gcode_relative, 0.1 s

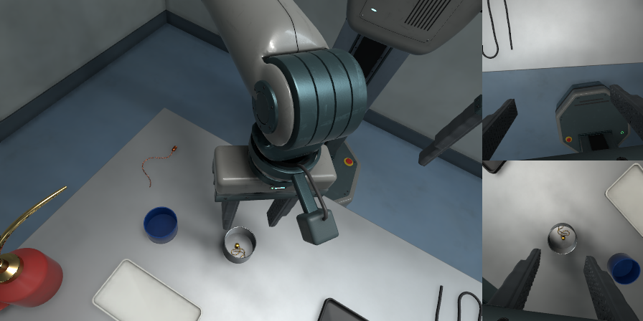R 748 -124 150, 0 0 -100, 52 -85 0, 60. L 558 154 232, 0 0 -100, 0 -100 0, 128. Camera 930 -124 568, -54 -11 -83, -41 90 14

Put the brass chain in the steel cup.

G4 P0
